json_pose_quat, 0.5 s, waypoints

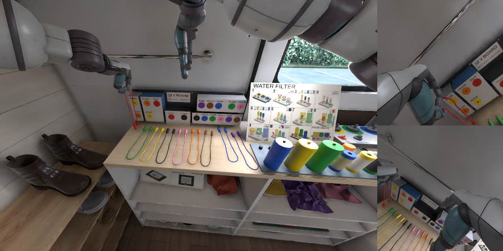R 759 11 355, 0 0 -100, 100 0 0, 119, tips 21 -14 152, 30 130 154, 6 130 155. L 859 298 246, 35 17 -92, -94 9 -34, 0, tips 24 -43 132, 29 -60 134, 9 -55 78. Base. Head 0 35. Camera 263 0 454, 81 0 -58, 0 -100 0
{"right": {"position": [0.759, 0.011, 0.355], "rotation": [0.000, -0.707, -0.707, 0.000], "gripper": 0.119, "thumb": [0.021, -0.014, 0.152], "index": [0.030, 0.130, 0.154], "middle": [0.006, 0.130, 0.155]}, "left": {"position": [0.859, 0.298, 0.246], "rotation": [0.192, -0.673, 0.712, -0.059], "gripper": 0.000, "thumb": [0.024, -0.043, 0.132], "index": [0.029, -0.060, 0.134], "middle": [0.009, -0.055, 0.078]}, "base": [0.000, 0.000, 0.000], "head": [-0.002, 0.619]}

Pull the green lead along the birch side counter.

{"left": {"thumb": [0.025, -0.050, 0.130], "index": [0.030, -0.052, 0.129]}}
